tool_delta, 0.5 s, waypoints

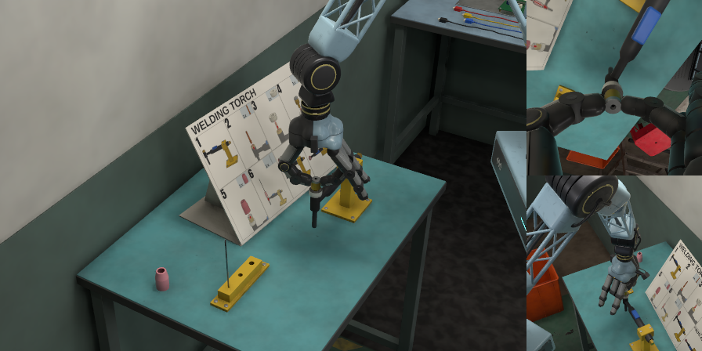R 111 1022 1432, 5 100 -1, 99 -5 -11, 15, tips 0 -22 157, 30 103 174, 0 17 160, -30 100 175. Camera 1196, 0 57 82, 100 0 0

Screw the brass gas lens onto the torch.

R499500500505501527486t500508497i500505496m500486493r500500500
